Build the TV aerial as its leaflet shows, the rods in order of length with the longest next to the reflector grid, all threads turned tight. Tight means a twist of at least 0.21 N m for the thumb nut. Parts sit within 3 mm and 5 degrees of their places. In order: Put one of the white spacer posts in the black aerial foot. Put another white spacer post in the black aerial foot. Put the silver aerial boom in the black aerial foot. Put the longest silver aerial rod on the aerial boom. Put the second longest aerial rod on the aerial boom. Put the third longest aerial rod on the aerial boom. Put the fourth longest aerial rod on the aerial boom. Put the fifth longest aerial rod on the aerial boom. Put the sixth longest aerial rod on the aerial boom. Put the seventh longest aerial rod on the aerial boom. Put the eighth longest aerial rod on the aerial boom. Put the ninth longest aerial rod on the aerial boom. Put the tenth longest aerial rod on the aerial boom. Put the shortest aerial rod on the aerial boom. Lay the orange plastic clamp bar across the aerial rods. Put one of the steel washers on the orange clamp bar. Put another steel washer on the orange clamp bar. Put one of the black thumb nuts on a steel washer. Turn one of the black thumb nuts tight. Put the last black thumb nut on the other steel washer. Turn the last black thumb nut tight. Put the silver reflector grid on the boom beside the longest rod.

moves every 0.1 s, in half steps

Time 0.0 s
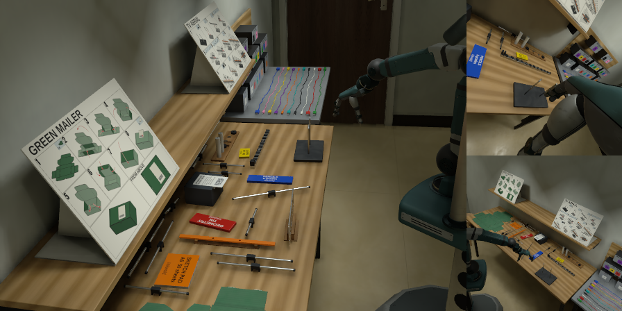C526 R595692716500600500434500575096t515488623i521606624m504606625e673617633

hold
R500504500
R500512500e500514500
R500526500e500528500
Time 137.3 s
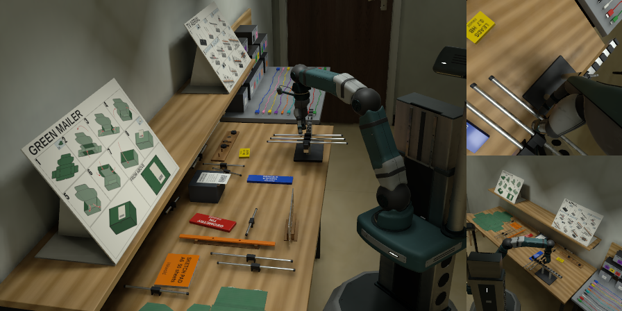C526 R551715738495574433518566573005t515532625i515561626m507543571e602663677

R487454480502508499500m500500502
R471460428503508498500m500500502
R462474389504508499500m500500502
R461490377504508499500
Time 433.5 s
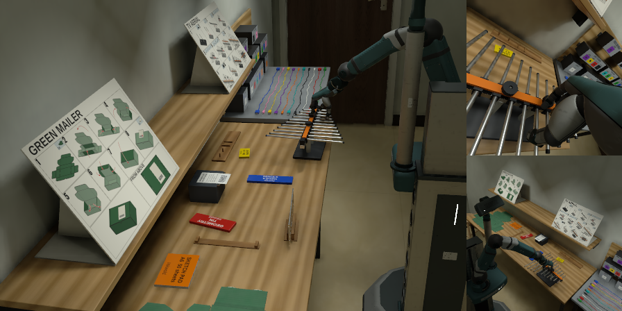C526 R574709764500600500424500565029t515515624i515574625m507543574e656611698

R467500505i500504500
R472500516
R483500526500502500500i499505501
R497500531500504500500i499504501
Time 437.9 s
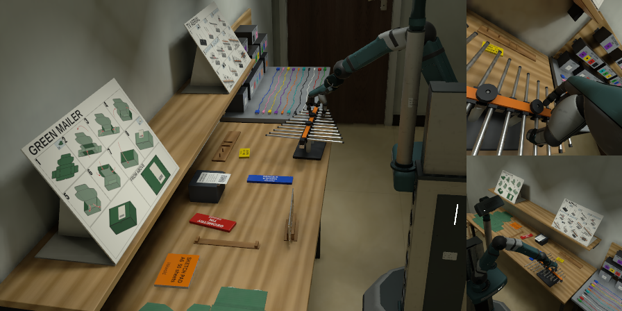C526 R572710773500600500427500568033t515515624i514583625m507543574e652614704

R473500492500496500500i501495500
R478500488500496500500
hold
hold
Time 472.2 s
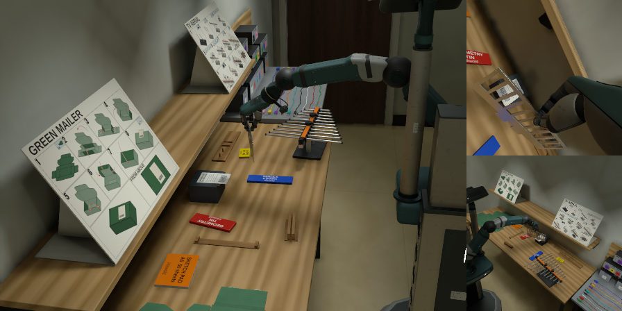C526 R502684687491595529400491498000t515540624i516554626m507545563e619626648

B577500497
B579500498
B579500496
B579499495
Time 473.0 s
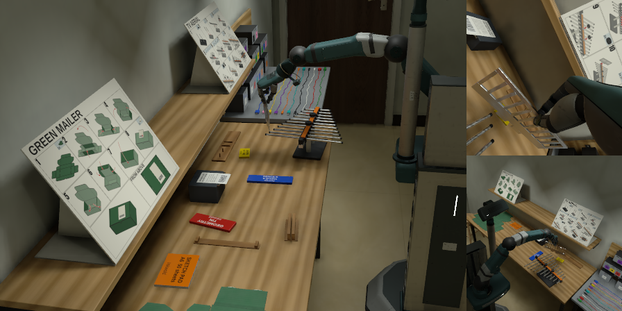C526 R519684753492595529400491500000t515540624i516554626m507545563e635626712

B575500496
B572500496
B570500496
B567500496
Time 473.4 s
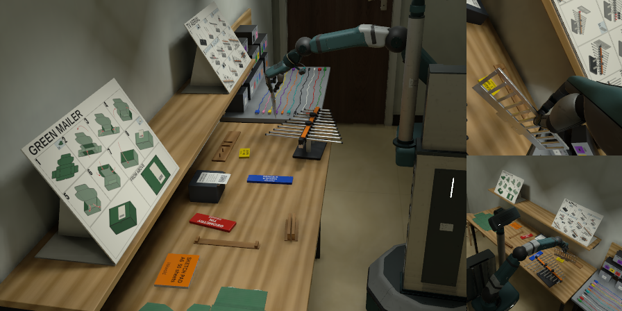C526 R528684784492595529400491501000t515540624i516554626m507545563e643626741

B565500496
B562500497
B558500497
B553500497
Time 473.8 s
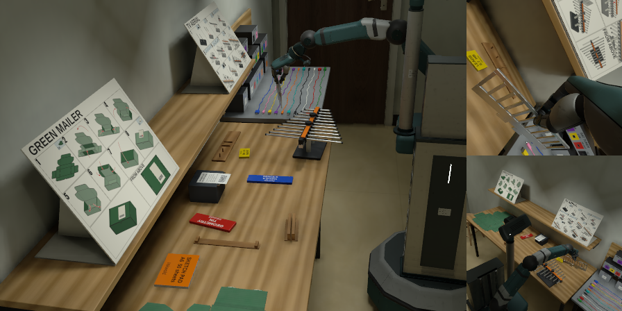C526 R535684810492595529400491502000t515540624i516554626m507545563e651626767

B549500497
B545500498
B541500498
B536500498
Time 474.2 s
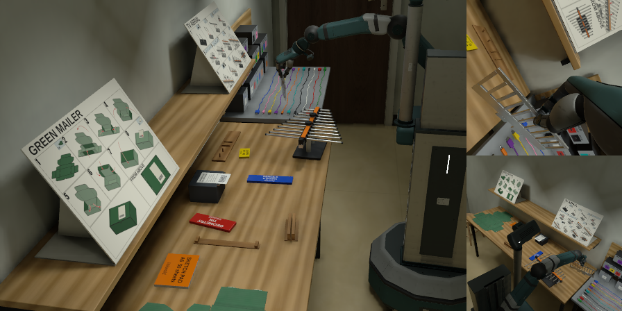C526 R541684830492595529400491503000t515540624i516554626m507545563e656626785

B531500498
B526500498
B521500499
B515500499
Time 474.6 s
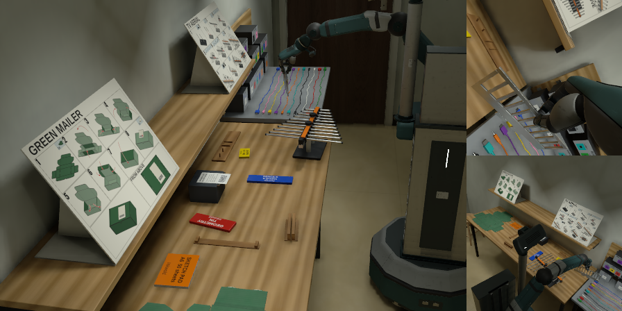C526 R545684841493595529400491503000t515540624i516554626m507545563e659626796

B510500500
hold
B503500504
B505500511
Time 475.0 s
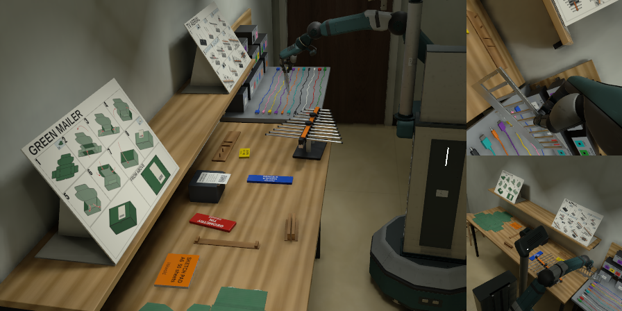C526 R545684844493595530400491504000t515540624i516554626m507545563e660626799

B510500520
B515500528
R502500499 B520500536
R501498497 B525501544
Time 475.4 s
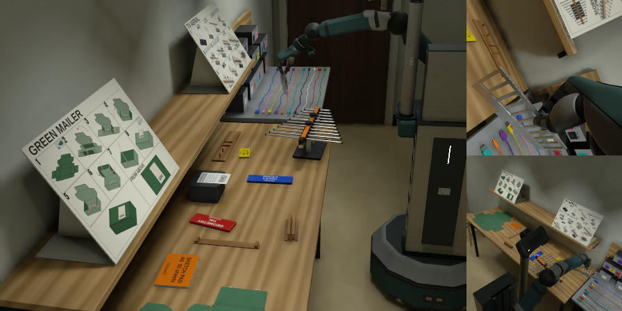C526 R541684837490595529400491496000t515540624i516554626m507545563e659626801

B529501552
B532501558
R500500500 B535502563
B539502571
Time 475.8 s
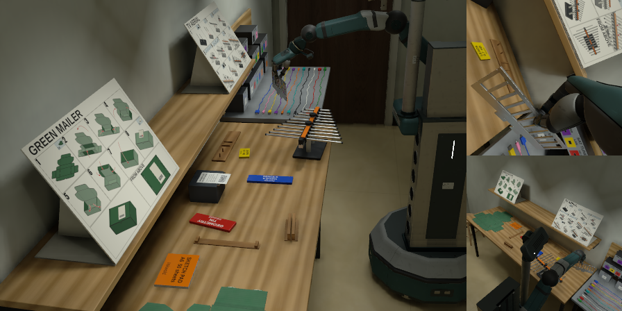C526 R534684821486595527402491480000t515540624i516554626m507545563e657626805

B542503575
R500500500 B544503579
B545503582
B547504584
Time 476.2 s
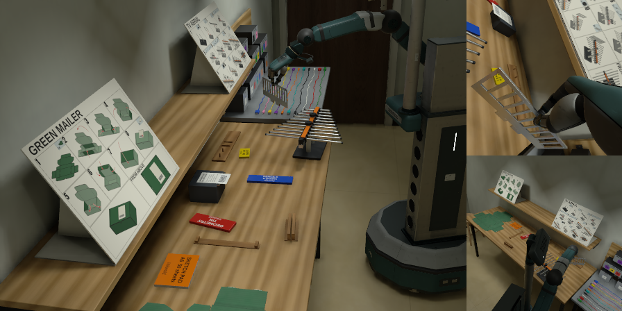C526 R529684799480595523409491459000t515540624i516554626m507545563e652626809

B548504587
B549504587
B548504586
R502498499501498502500 B548504586
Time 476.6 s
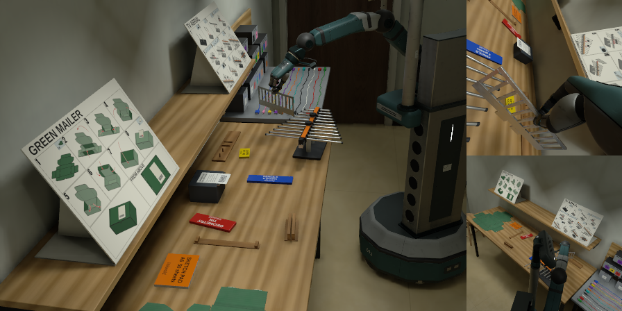C526 R529684772475595517422491437000t515540624i516554626m507545563e645626813

B547504584
R502498499500500500500 B546504581
B544503578
B541503573
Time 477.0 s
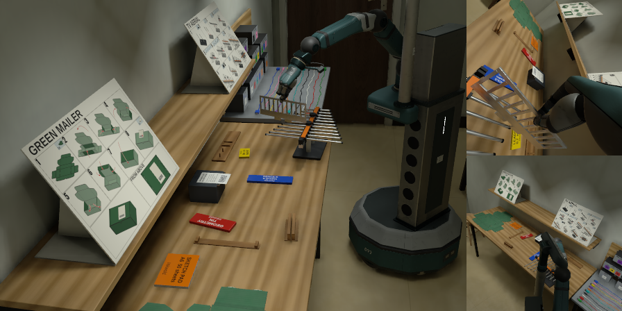C526 R536684748471595511440491421000t515540624i516554626m507545563e639626816

R500500500 B538503569
R500500500 B535503564
B532502556
B528502548
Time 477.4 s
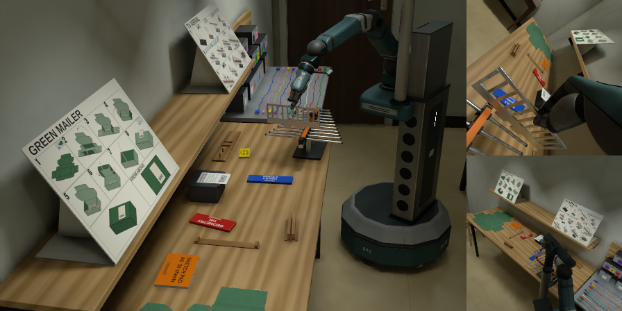C526 R544684730470595505456491411000t515540624i516554626m507545563e633626816

R501498502 B524502541
R501498502 B519501534
B515501525
B510501518
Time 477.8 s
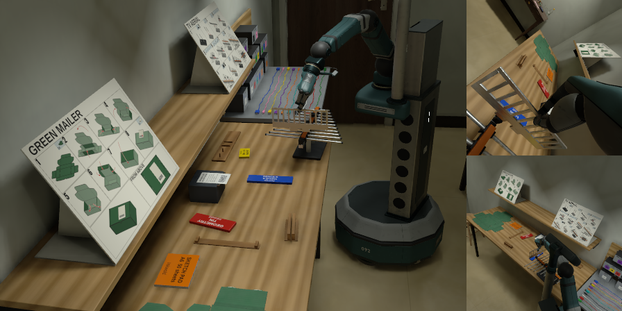C526 R550684723469595502465491407000t515540624i516554626m507545563e630626817

B505501511
R500500500
hold
hold
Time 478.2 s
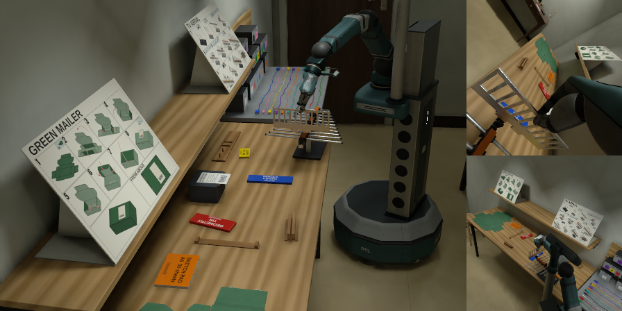C526 R551684721469595502466491406000t515540624i516554626m507545563e629626817

R500496500 B500500500
R498484494498502497500
R497476488497506495500
R497496488497506495500
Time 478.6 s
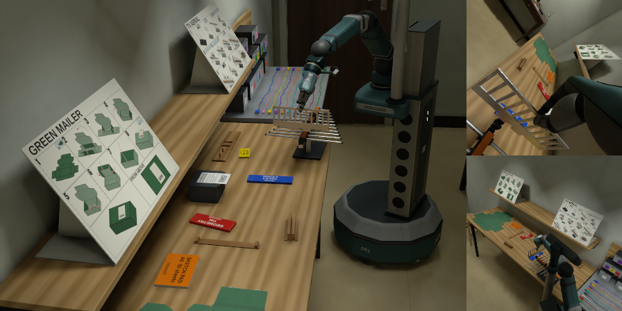C526 R550681720471596502464491407000t515540624i516554626m507545563e629627816

R498524494
R499536498
R500530500
hold
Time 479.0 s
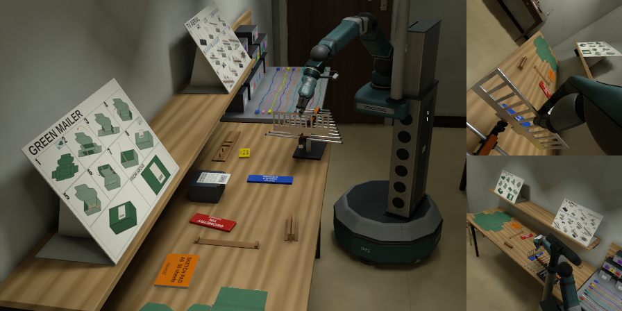C526 R550687719472596501463490408000t515540624i516554626m507545563e628628815

R501504502
hold
hold
R498504501
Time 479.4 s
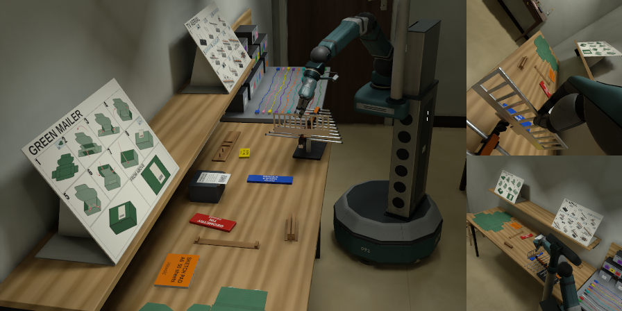C526 R550688719472596501463491408000t515540624i516554626m507545563e628628815

R499508503
R499510503
R499508503
R501510502
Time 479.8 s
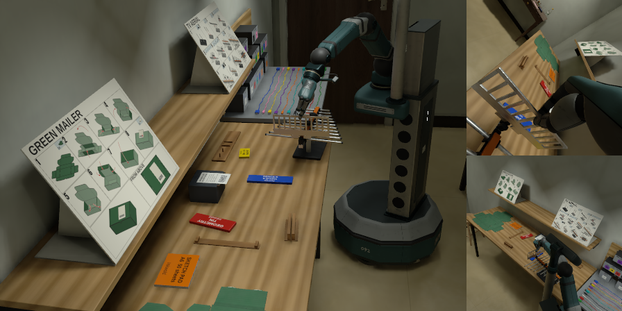C526 R550690719472596501463490408000t515540624i516554626m507545563e628628815

R500510500
R500508500
hold
hold
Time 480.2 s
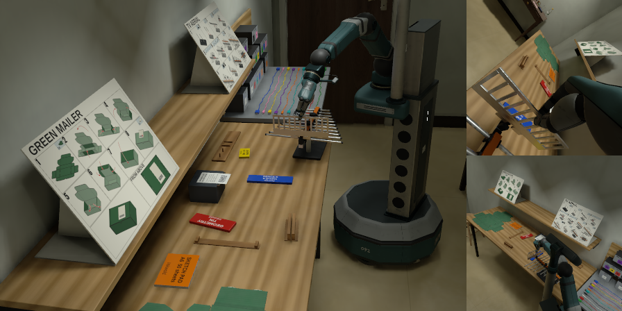C526 R550690719472596501463490408000t515540624i516554626m507545563e627628815

hold
R503496501
R503490501
R500490500
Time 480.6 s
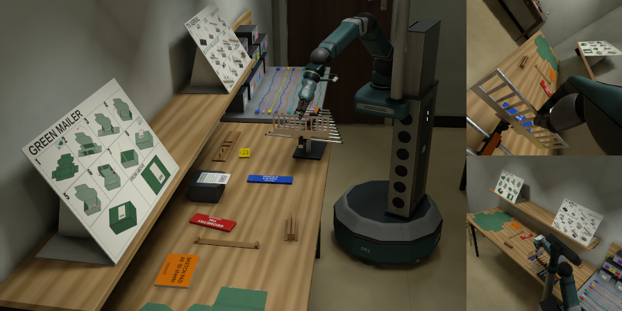C526 R550689720472596501463491408000t515540624i516554626m507545563e628628815

R500492500
hold
hold
hold
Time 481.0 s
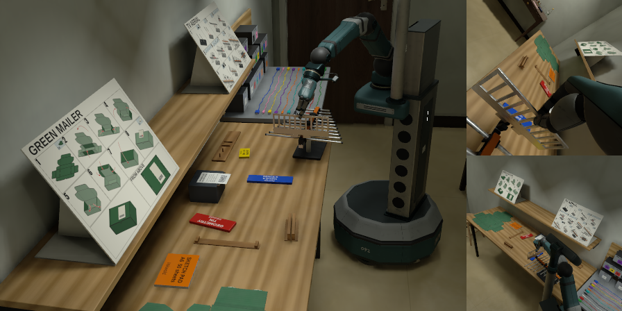C526 R550689719472596501463491408000t515540624i516554626m507545563e628628815

R500500500
R500504500
R500506500
R500510500
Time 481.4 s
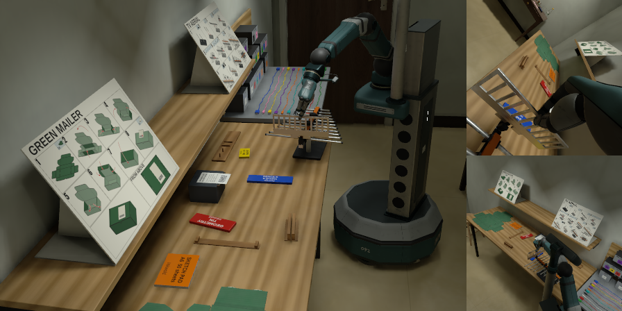C526 R550690719472596501463490408000t515540624i516554626m507545563e628628815

R500510500
hold
R503506501
hold
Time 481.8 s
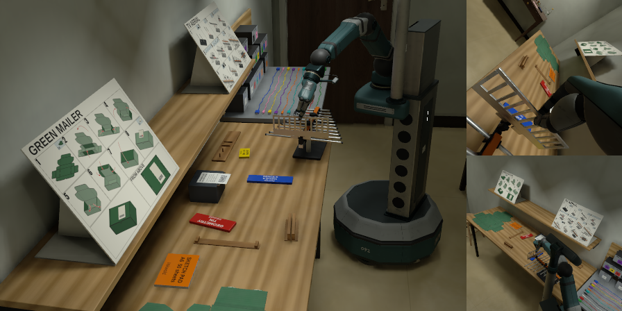C526 R550690719472596501463490408000t515540624i516554626m507545563e628628814

hold
R500496500
R500488500
hold
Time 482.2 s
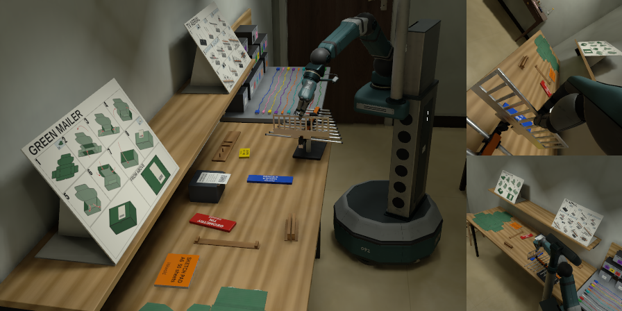C526 R550689719472596501463491408000t515540624i516554626m507545563e628628815

hold
hold
R500498500
hold
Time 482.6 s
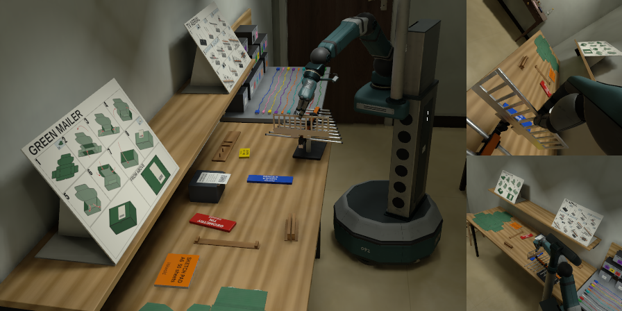C526 R550689719472596501463491408000t515540624i516554626m507545563e628628815

hold
R500500500
R500502500
R500506500
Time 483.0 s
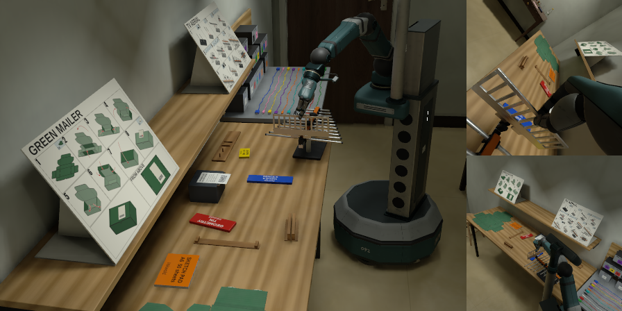C526 R550689719472596501463490408000t515540624i516554626m507545563e628628814

R500508500
R501510502
hold
hold
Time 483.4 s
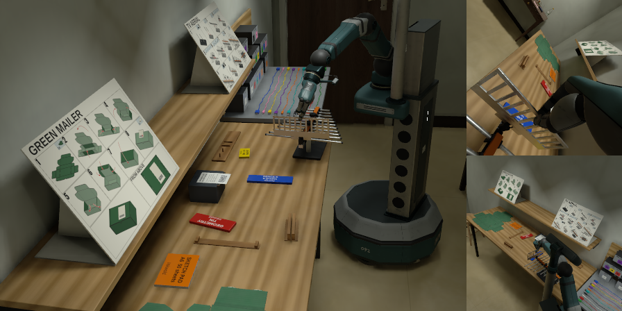C526 R550691719472596501463491408000t515540624i516554626m507545563e628629814

hold
R499500496
R502502492
R504504492500498500500
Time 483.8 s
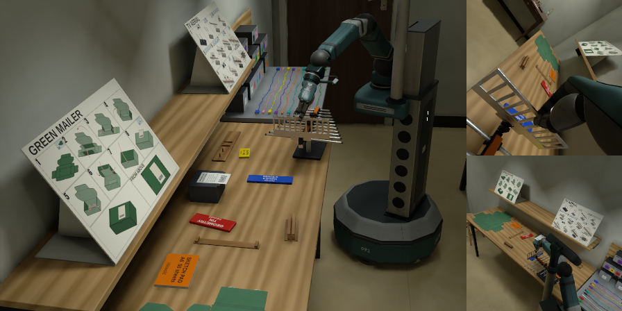C526 R550691718472596501463490408000t515540624i516554626m507545563e627629814

R508500497
R507498503
R506498508
R504500509
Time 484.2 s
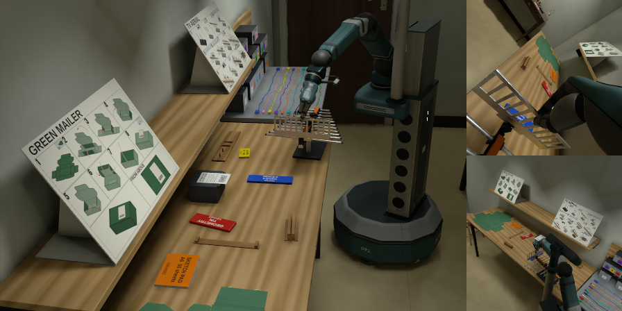C526 R551691719472596501464491407000t515540624i516554626m507545563e628628814

R506498508
R507498500
R512498492500498500500
R514500488
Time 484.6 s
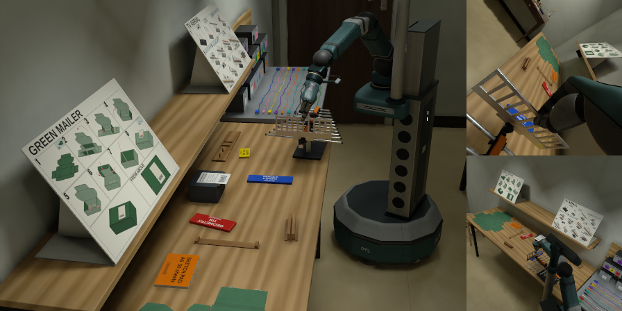C526 R553691718472596501465490407000t515540624i516554626m507545563e629628815

R513500491500498500500t502509497
R509498496
R504498499
hold
